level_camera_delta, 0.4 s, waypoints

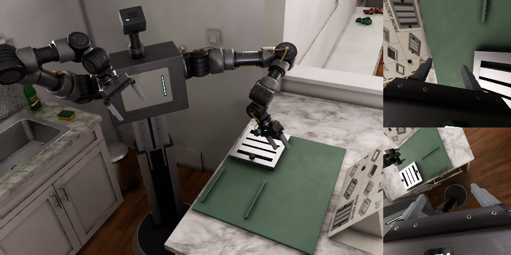R -292 674 1076, 42 90 -10, -63 22 -74, 110. L 302 1010 1180, 47 82 -33, -50 55 66, 70. Base. Camera 1184, -6 59 80, 100 10 0

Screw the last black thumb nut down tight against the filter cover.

done
